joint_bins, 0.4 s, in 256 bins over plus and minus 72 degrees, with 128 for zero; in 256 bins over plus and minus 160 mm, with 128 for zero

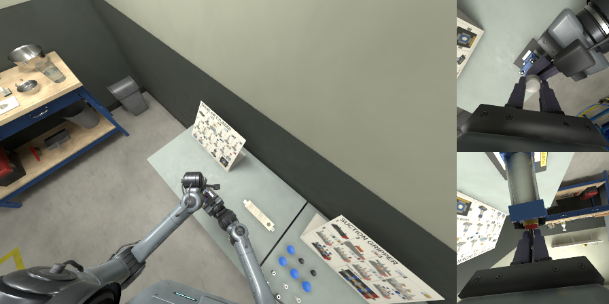R joints -12 -7 -32 74 -20 -9 -21, 338 187 185, 47 77 -42, -85 52 0, 11. L joints -9 13 -27 110 46 -100 73, 340 190 234, 0 0 -100, -100 0 0, 30. Torso joints 739. Base. Head 15 64. Camera 220 16 1031, 42 11 -90, 26 -97 0

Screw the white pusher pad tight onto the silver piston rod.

128 128 128 128 128 128 128 0 122 122 140 130 97 131 64 57 128 128 128 128 128 128
